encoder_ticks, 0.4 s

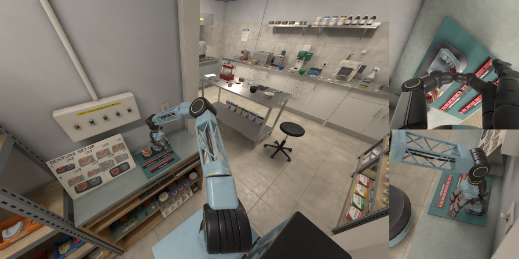R joints 32 69 52 80 122 -60 -5, 851 -42 61, 0 0 -100, -80 -60 0, 0, tips 0 -12 158, 30 94 177, 0 8 160, -30 95 176. Torso joints 632. Camera 11 155 914, 63 -44 -64, -57 -82 0
2416,2833,2645,2953,3431,1361,1988,0,0,-12,158,30,94,177,0,8,160,-30,95,176,632

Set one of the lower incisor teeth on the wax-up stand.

2414,2839,2642,2951,3428,1365,1988,0,0,-5,154,30,94,177,0,-2,153,-30,95,176,632
